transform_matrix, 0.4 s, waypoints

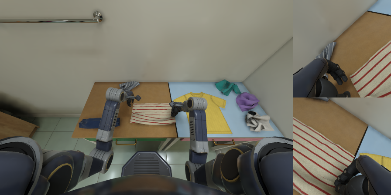R 400 -183 831, -27 15 -95, 96 5 -27, 0, tips 15 40 125, 23 47 125, 7 49 127, -10 43 56, -22 42 51. L 473 113 864, -9 -2 -100, -99 14 8, 21, tips 15 -29 124, 24 -64 125, 7 -65 125, -10 -40 66, -21 -39 60. Base. Head 0 54. Camera 105 0 1448, 58 0 -81, 0 -100 0
right matrix: -0.004 0.962 -0.273 0.400 0.987 0.047 0.153 -0.183 0.160 -0.269 -0.950 0.831; gripper: 0.000; thumb: 0.015 0.040 0.125; index: 0.023 0.047 0.125; middle: 0.007 0.049 0.127; ring: -0.010 0.043 0.056; little: -0.022 0.042 0.051
left matrix: -0.136 -0.987 -0.088 0.473 -0.990 0.139 -0.021 0.113 0.033 0.084 -0.996 0.864; gripper: 0.021; thumb: 0.015 -0.029 0.124; index: 0.024 -0.064 0.125; middle: 0.007 -0.065 0.125; ring: -0.010 -0.040 0.066; little: -0.021 -0.039 0.060
base: 0.000 0.000 0.000
head: 0.002 0.951

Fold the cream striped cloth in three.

right matrix: -0.029 0.939 -0.343 0.414 0.994 0.064 0.093 -0.183 0.109 -0.338 -0.935 0.813; thumb: 0.016 0.051 0.121; index: 0.022 0.042 0.123; middle: 0.006 0.043 0.123; little: -0.022 0.042 0.050
left matrix: -0.136 -0.987 -0.088 0.472 -0.990 0.139 -0.021 0.113 0.033 0.084 -0.996 0.864; thumb: 0.015 -0.029 0.125; middle: 0.006 -0.065 0.126
head: -0.001 0.951
